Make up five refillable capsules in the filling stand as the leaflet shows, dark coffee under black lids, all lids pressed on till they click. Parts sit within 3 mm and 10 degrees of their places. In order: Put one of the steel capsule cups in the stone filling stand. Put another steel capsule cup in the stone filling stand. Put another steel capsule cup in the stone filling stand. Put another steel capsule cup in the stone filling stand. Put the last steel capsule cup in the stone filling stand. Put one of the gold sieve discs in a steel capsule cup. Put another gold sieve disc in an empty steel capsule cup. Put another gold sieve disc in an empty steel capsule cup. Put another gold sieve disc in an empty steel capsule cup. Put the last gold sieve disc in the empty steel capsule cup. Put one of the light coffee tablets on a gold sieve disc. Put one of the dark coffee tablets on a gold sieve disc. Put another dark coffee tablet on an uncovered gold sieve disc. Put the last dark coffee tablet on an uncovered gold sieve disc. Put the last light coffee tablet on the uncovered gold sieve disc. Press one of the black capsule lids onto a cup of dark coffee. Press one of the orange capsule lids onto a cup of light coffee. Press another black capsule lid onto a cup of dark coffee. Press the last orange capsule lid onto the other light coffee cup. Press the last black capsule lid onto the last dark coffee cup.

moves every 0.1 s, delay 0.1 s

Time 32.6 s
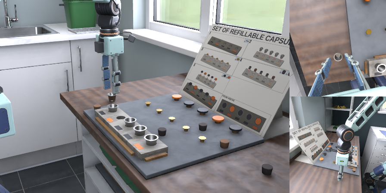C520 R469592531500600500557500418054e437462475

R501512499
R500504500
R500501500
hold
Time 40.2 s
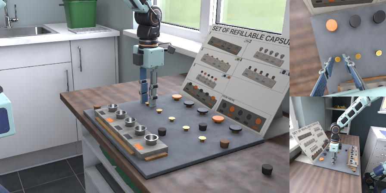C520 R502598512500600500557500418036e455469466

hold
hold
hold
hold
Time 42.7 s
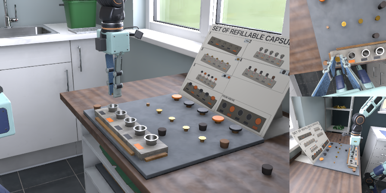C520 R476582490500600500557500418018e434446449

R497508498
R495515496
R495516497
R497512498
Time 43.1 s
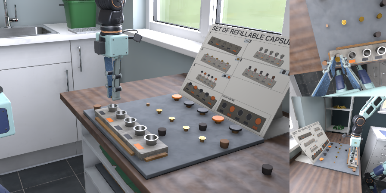C520 R475585489500600500557500418018e435446450

R499508499
R499506500
hold
R500501500500500500514
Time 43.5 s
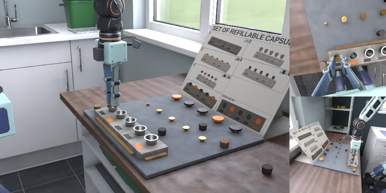C520 R474589489500600500557500418018e437448452

hold
hold
hold
hold
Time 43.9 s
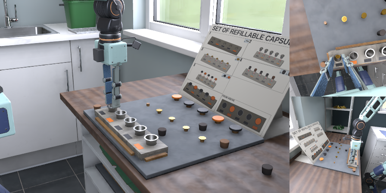C520 R474590489500600500557500418032e437448452

hold
R500493500
R504487501500500500504
R518483503
R534484505
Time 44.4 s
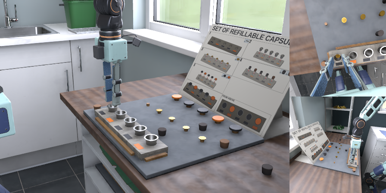C520 R475587489500600500557500418035e436447451

R544490507
R548496507
R549501507
R546506507
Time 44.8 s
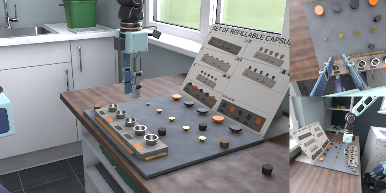C520 R492582492499600500557500418036e443451451

R540517507
R532525505
R519525503
R507518501
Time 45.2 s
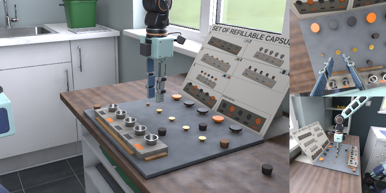C520 R509588495499600500557500418036e455462456

R501509500
hold
hold
R499500500
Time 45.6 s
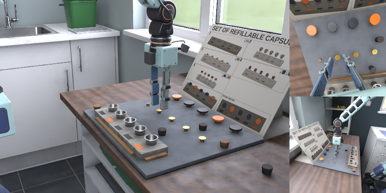C520 R511593495499600500557500418036e458465457

R499501500
R500508500
R500515500
R500513501
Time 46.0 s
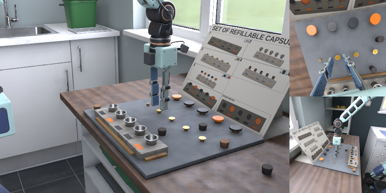C520 R511595495500600500557500418036e458465457

R500506501
R500501500
hold
R500500500500500500479
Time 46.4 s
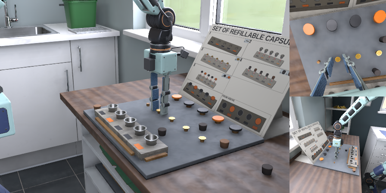C520 R511598495500600500557500418036e459467458

R500500500
hold
hold
hold
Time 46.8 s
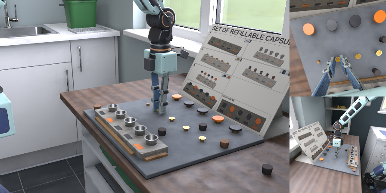C520 R511598495500600500557500418018e459467458

hold
R500500500500500500496
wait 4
R500494500
R499486500
R497471498
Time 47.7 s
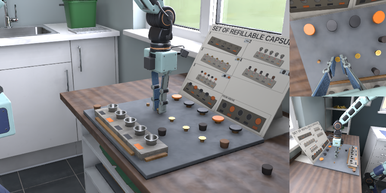C520 R511597495500600500557500418018e459466458

R493461495
R483460489
R473470483
R465484477
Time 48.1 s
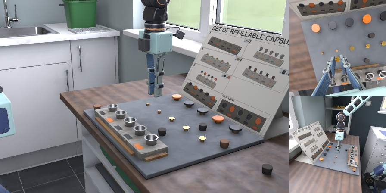C520 R506581492500600500557500418018e451457453

R461497474
R460506474
R463508476
R473507482
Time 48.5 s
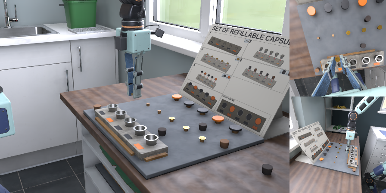C520 R489580481500600500557500418018e440447446

R483505489
R492503495
hold
hold
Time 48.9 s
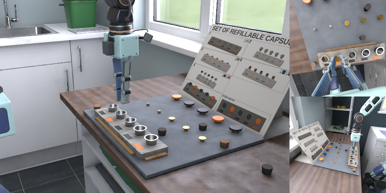C520 R483582476500600500557500418018e436445443

hold
R498508498
R495516497
R496516497
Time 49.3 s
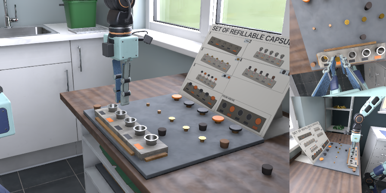C520 R482584476500600500557500418018e437445444

R498512498
R499509499
R500506500
hold
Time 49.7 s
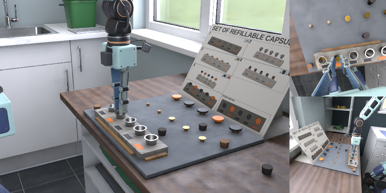C520 R481589475500600500557500418018e439447446

R500500500500500500514
hold
hold
hold
